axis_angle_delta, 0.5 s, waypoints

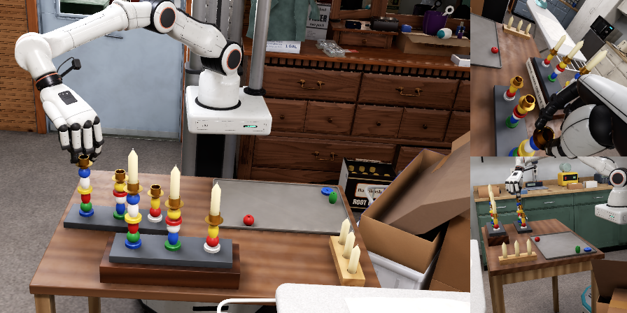R 625 -408 200, 0 6 -100, 71 70 4, 0, tips 2 52 177, 38 79 177, 9 64 99, -14 59 88, -31 58 80. Camera 1935 -219 874, -88 14 -45, 12 99 8

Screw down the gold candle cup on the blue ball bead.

position: 0.0 0.1 0.0; rotation: 0.98 0.13 0.16 0.1; gripper: 0.0; thumb: 1.3 0.6 -0.1; index: -0.8 -0.4 -0.2; middle: 0.0 0.0 -0.1; ring: 0.0 0.0 0.0; little: 0.0 0.0 0.0
